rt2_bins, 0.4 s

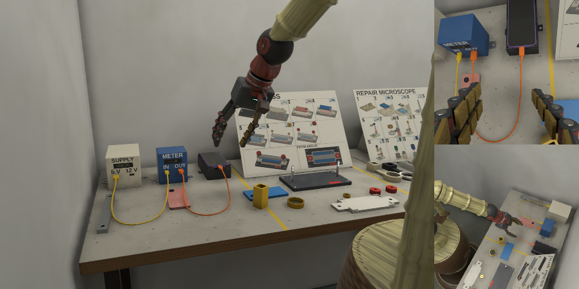R 526 196 1014, 46 18 -87, -4 -97 -22, 70. Camera -235 524 1235, 90 -34 -28, -35 -94 0

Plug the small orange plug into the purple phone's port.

1 128 128 128 128 128 128 120
